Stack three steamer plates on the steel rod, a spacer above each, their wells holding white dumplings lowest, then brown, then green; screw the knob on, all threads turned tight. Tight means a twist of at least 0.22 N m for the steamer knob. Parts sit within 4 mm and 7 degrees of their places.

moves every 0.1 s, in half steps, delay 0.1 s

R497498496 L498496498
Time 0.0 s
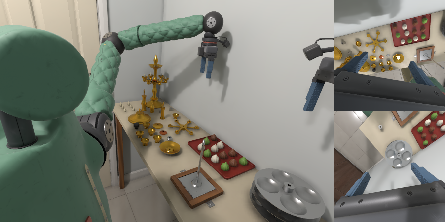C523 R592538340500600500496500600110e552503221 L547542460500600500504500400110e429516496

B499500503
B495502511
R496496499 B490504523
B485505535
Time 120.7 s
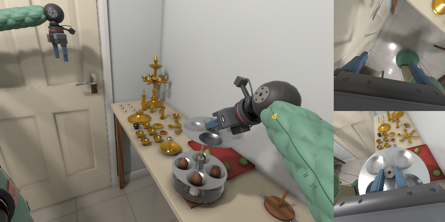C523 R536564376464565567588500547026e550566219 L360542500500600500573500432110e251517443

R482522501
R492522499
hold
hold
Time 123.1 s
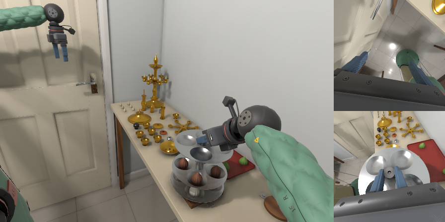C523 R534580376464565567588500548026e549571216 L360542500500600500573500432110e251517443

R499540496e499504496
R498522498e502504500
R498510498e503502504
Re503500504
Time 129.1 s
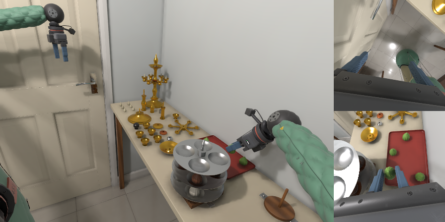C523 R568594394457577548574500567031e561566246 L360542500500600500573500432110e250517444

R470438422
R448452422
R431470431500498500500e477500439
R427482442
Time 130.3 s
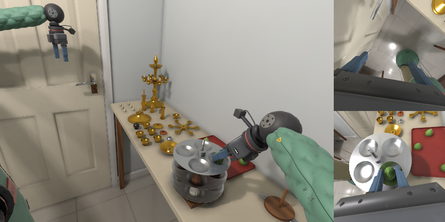C523 R547590371457576548574500567031e552569222 L360542500500600500573500432110e251517444

hold
hold
R500498498500500500509
hold
hold
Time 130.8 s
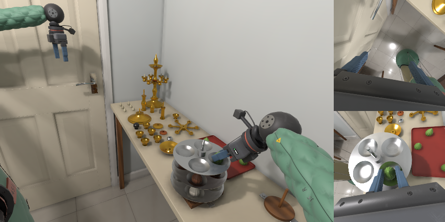C523 R547590372456576548574500568040e552569222 L360542500500600500573500432110e250517444

hold
R503490493
R510478486
R520464486
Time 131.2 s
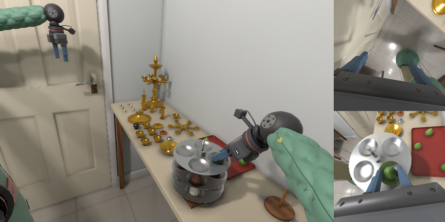C523 R548588370456577547574500568040e552569222 L360542500500600500573500432110e250517444

R528458495
R530462509
R524478522e514482532
R518490535
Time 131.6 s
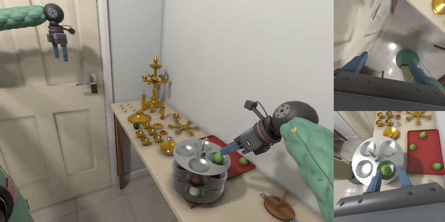C523 R554582372456576547574500568040e553567225 L360542500500600500573500432110e251517444

R517494550500498500500
R518502566500494500500
R519508584500490498500
R512518593500488498500
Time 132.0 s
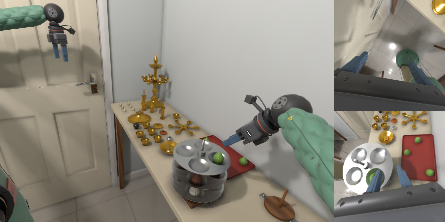C523 R558582386454577545571500571040e559564240 L360542500500600500573500432110e251517444

R502530595502484500500
R493538590502480500500e525500607
R485544588500478500500e521502608
R482542574500480500500e515506597
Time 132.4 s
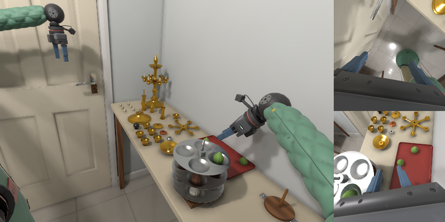C523 R558590406448577538560500580040e564564261 L360542500500600500573500432110e250517444

R483540556502484500500
R485532539502486500500
R487526531502488500500
R488538526500490498500
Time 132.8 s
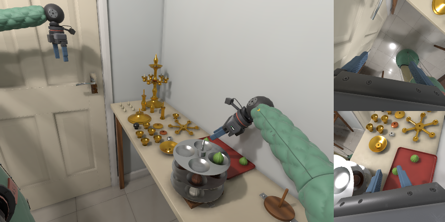C523 R554598417444576533551500586040e566566274 L360542500500600500573500432110e250517443

R490560524500492498500
R491566518500494500500
R497554507
R500532500e501510516
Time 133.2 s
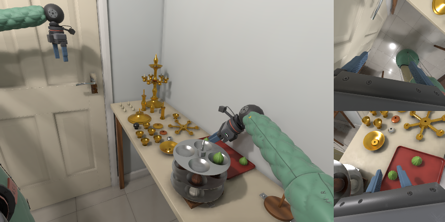C523 R553611421443577530547500588040e566571279 L360542500500600500573500432110e250517443

hold
hold
hold
hold
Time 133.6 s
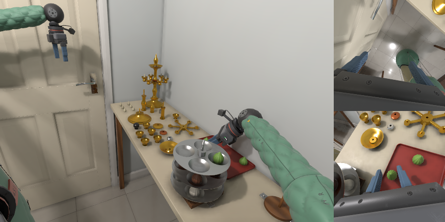C523 R553612421443577530547500588040e566571279 L360542500500600500573500432110e250518443

hold
hold
R501500496
hold
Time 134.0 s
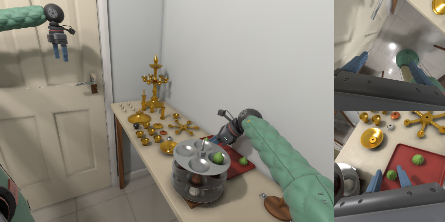C523 R553613421443577530547500588040e566571279 L360542500500600500573500432110e251518443

hold
hold
R500510498
R500524498
R500536498
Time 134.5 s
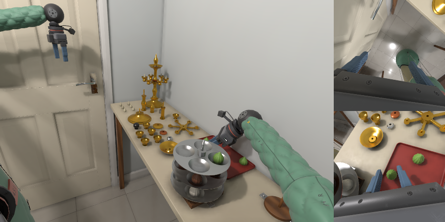C523 R553615421443577530547500588040e566572279 L360542500500600500573500432110e251518443

R500538498
R500532498
R499520496
R499510496
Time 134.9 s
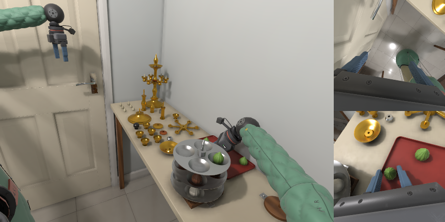C523 R553623421443577530547500588040e566575279 L360542500500600500573500432110e251518443

hold
hold
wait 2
R502496498500498500491
hold
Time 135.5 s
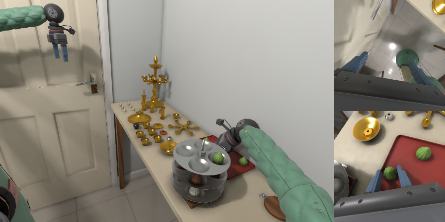C523 R553623421443577530546500589040e566576279 L360542500500600500573500432110e251518443

hold
hold
hold
hold
R500498498
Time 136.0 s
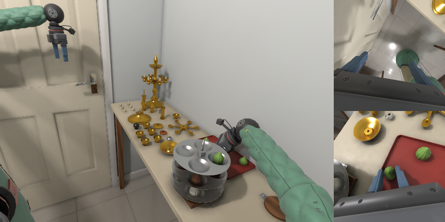C523 R553623421443577529546500589032e566576279 L360542500500600500573500432110e251518443

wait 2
R500480498
R500458498e499484506
R499430496e499474506
R499408494e497464509
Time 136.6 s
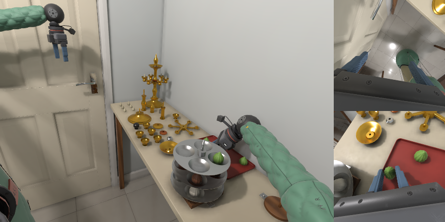C523 R553615421443577530546500589031e566572279 L360542500500600500573500432110e250517443

R496394489
R490396479
R483402462
R476420441e495472460
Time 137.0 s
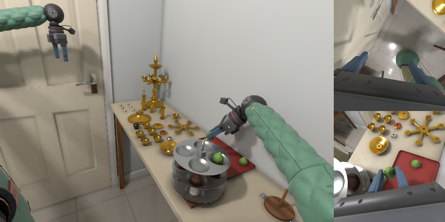C523 R551594417443577529546500589032e565565276 L360542500500600500573500432110e251518443

R466434423
R459452414
R460472412
R463482417
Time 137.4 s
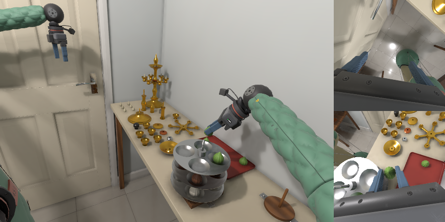C523 R543584400443577530546500589032e563562259 L360542500500600500573500432110e251518443

R470494434e490506443
R480502455e492500467
R487518472
R491532481
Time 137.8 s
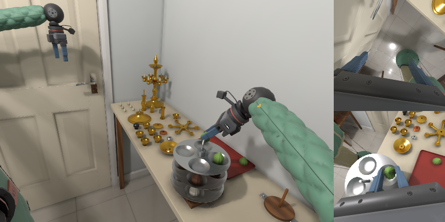C523 R538585390443577530546500589032e561563249 L360542500500600500573500432110e251518443

R496530489
R499522494
hold
R500502498
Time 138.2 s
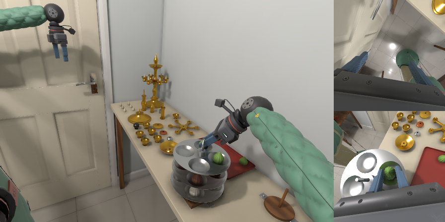C523 R538590389443577529546500589032e561565247 L360542500500600500573500432110e251518443

hold
hold
R500496498
hold
hold
R498496498
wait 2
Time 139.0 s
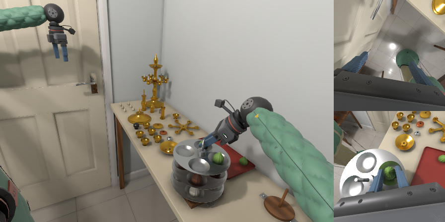C523 R537590389443577529546500589032e561565248 L360542500500600500573500432110e251518443

hold
R500498498500500500509
hold
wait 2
R503488495
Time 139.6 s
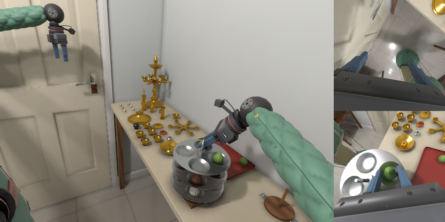C523 R537590389443577529546500589041e561565248 L360542500500600500573500432110e251518443

R511474492
R523464492500508500500
R540460497502518500500
R559472510502536500500
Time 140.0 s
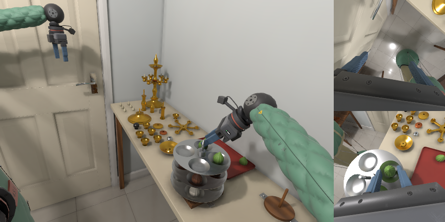C523 R541585388444577532549500587041e560564246 L360542500500600500573500432110e251518443

R575500525500554500500e496492487
R583524536500568500500
R586538542500576500500
R589548543500580500500
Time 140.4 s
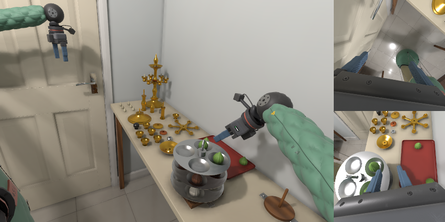C523 R557586394462577551580500560041e559564242 L360542500500600500573500432110e251518443

R591554545500584500500
R591554543502584498500e505492519
R588552541502580498500e508484533
R584552538502578498500e510482547
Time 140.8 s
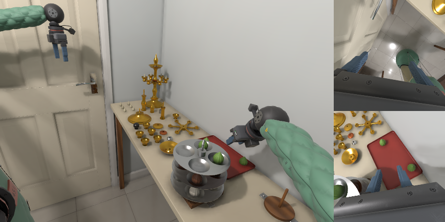C523 R577597404497577564600501504041e560562245 L360542500500600500573500432110e251517443

R579556535500574498500
R564554527500560498500
R537546514500536498500
R515532504502516500500
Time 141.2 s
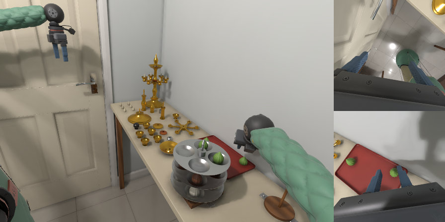C523 R592609411527577558591500458041e562561253 L360542500500600500573500432110e251518443

R504514497502506500500
hold
hold
hold
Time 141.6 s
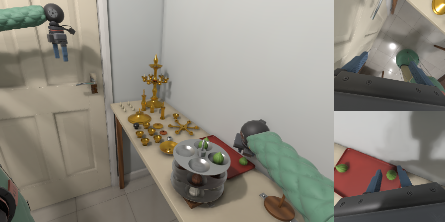C523 R593612411530576557589500454041e562562254 L360542500500600500573500432110e251518443

hold
hold
R500500498
hold
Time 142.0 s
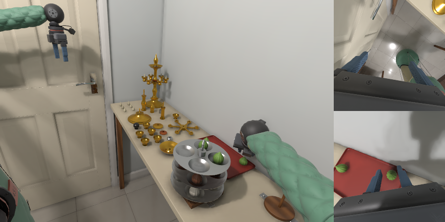C523 R593613411530576557589500454041e562562254 L360542500500600500573500432110e251518443

hold
hold
R500510498
R498524498
R498536498
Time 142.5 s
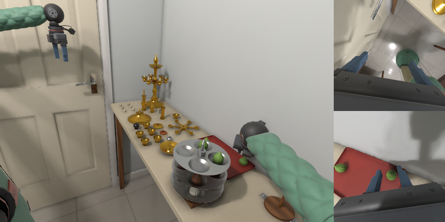C523 R593616411530576557589500454041e562563254 L360542500500600500573500432110e251518443

R500538498e504510511
R500530498e504506511
R500520498e502502514
Re502502514
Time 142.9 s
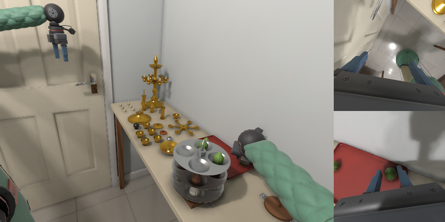C523 R593623411529576557589500454041e563564255 L360542500500600500573500432110e251517443

R500502498
hold
hold
R500496498500500500490
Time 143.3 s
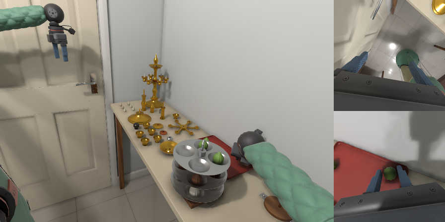C523 R593623411530576557589500454041e563565255 L360542500500600500573500432110e251518443

hold
hold
hold
hold
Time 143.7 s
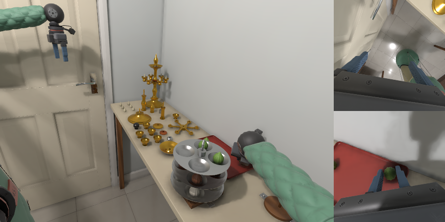C523 R593623411530576557589500454032e563565255 L360542500500600500573500432110e251518443

hold
hold
R498478498
R497458494
R491438483
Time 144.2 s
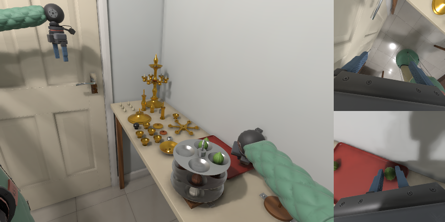C523 R593619411530576557589500454031e562564254 L360542500500600500573500432110e251518443

R484430468
R473432450
R462438434500498500500e483492440
R457442418e478494431
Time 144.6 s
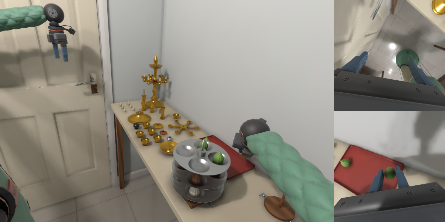C523 R587606401529576557589500454031e559562244 L360542500500600500573500432110e251518443

R454444413500498500500e474502423
R452448413e472512424
R450446413498496500500e471514428
R447448416498492500500e470516430
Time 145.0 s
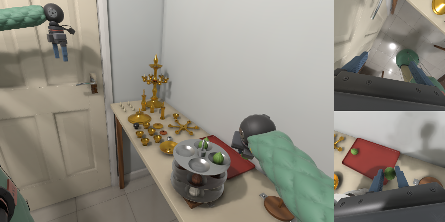C523 R577594383529576558590500456031e553564226 L360542500500600500573500432110e251517443

R439450419500488502500e466514431
R430454425500480502500
R419458433500470500500
R405466445500456500500
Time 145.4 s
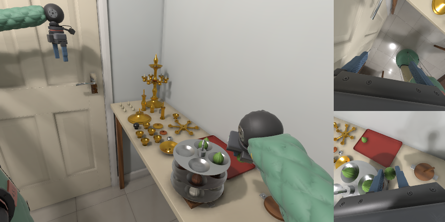C523 R563584367520576561595500469031e545568210 L360542500500600500573500432110e251517443

R393476458498444500500
R389488479498434500500
R389496493500430502500
R415502503500442502500
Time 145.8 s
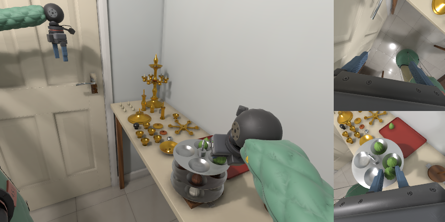C523 R540582362492577564599499513031e542571205 L360542500500600500573500432110e251517443

R442506506500458502500
R459522507500470502500
R470536503500480500500
R484532501500488500500
